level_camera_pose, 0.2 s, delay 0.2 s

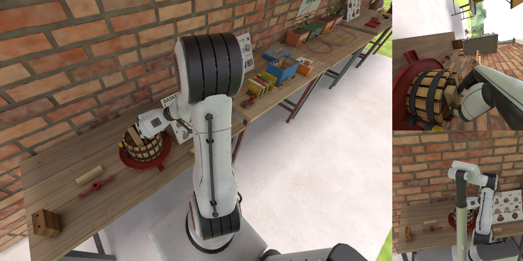R -250 659 542, -46 72 52, -75 -1 -66, 11, tips 23 44 176, 23 89 178, 9 64 89, -14 61 79, -31 60 72. Base. Camera 862, 0 77 63, 100 0 0
R438665385454572552425499434011t500500500i500500500m500500500r500500500l500500500 B500500500

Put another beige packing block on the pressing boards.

R438669385453572552425499434000t504529490i503474490l501500500
